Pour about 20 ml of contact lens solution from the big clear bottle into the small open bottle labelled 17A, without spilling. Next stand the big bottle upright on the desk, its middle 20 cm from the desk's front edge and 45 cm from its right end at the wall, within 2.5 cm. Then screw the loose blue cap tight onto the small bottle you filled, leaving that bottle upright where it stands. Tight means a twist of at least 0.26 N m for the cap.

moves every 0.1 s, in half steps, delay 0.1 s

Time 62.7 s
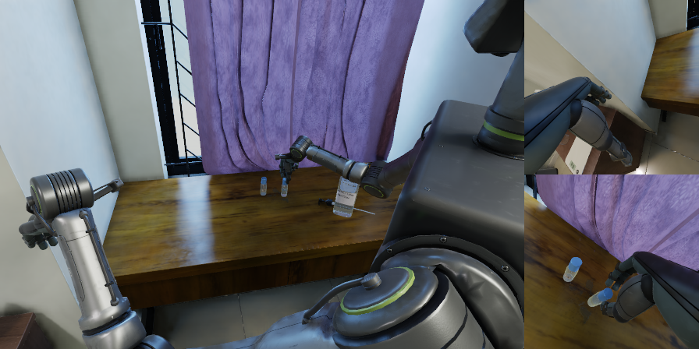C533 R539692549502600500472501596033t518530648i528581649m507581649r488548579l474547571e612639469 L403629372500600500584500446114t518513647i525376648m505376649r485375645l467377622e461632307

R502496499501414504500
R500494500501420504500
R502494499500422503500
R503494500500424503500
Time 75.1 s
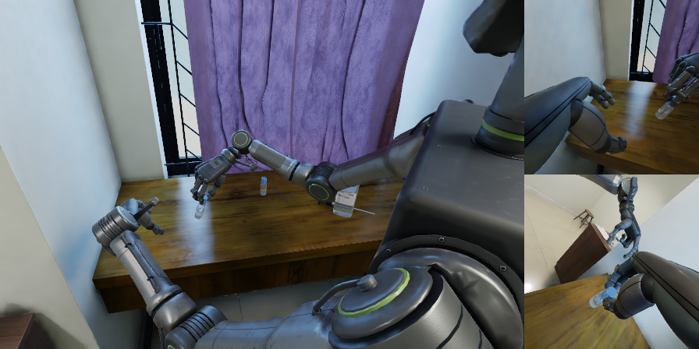C533 R456666470466594493441473424016t517539647i528573649m507572649r488551567l474549560e561634456 L424661433531582548568516428074t518489648i528399649m507398649r488452578l475454571e481641327

R469498466532414516500 L561548602529502488500t500501500i500501500m500501500
R481498474528426514500 L556542585524500489500t500495500i500503500m500503500r500500499l500500499
R491496484523440510500 L548532567520500493500t500499500i500501500m500501500r499500500l500500499
R497496490515460506500 L532522543t500496500i500503500m500504500l500500501
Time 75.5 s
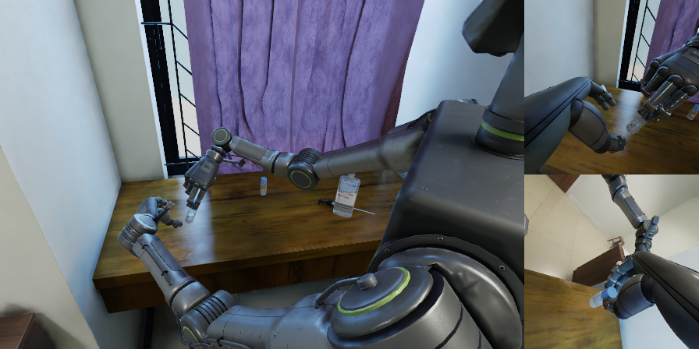C533 R450667465461592492483484403016t517539647i528573649m507572649r488551567l474549560e545622455 L434668449538572558568522430066t518486648i528403649m507402649r488452578l475454571e487640335

R500496493508478504500 L520510523t500495500i500504500r500500499l500500499
L509502508504498499500t499500500i500501500m500501500r501500500l500500501
Lt500498500i500502500m500502500l501500500
Lt500501500i500499500m500501500r500500501
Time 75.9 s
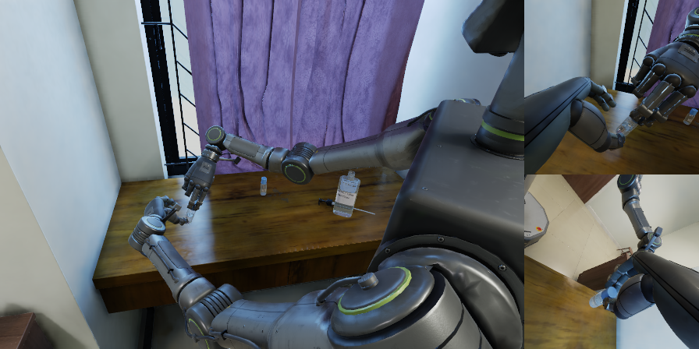C533 R450667464460591491497489401016t517539647i528573649m507572649r488551567l474549560e540616455 L437670454538569561568524431060t518483648i528405649m507405649r489452578l474454571e489639338

L503498498500500500500i501500500
Li500499500
hold
hold
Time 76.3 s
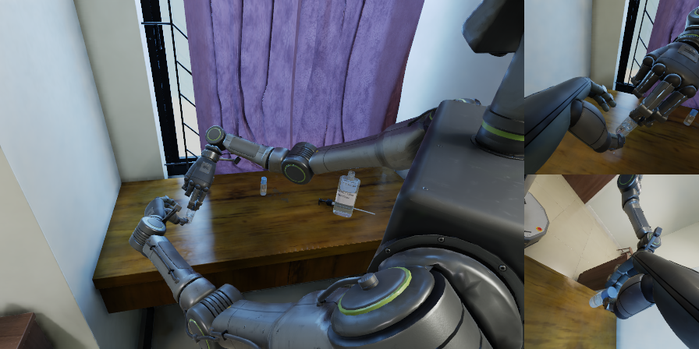C533 R450667464460591491497489401016t517539647i528573649m507572649r488551567l474549560e540616455 L437671454538569562568524431060t518483648i528405649m507406649r488452579l475454571e489639338

R505496496
hold
hold
hold
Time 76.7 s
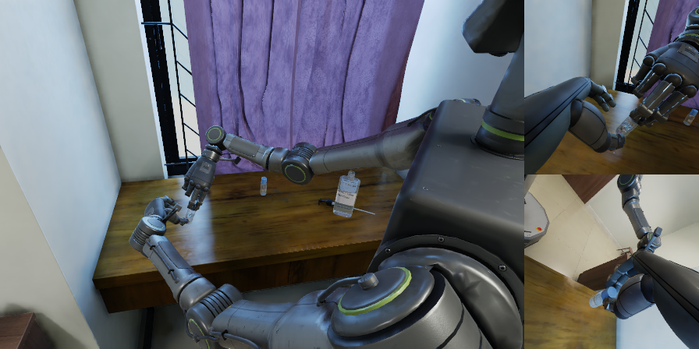C533 R450667464460591491497489401016t517539647i528573649m507572649r488551567l474549560e540616455 L437671454538569562568524431060t518483648i528405649m507406649r488452579l475454571e489639338

hold
hold
hold
hold
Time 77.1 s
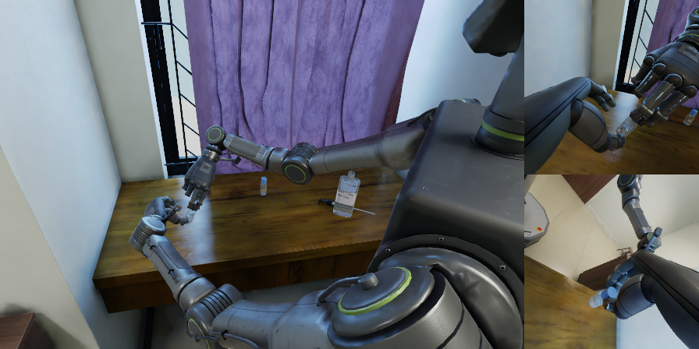C533 R450667464460591491497489401016t517539647i528573649m507572649r488551567l474549560e540616455 L437671454538569562568524431060t518483648i528405649m507406649r488452579l475454571e489639338

hold
L503498498
L512506506t500499500i500501500m500501500
L519518516500500497500t500493499i500503500m500503499r500500499l500500499
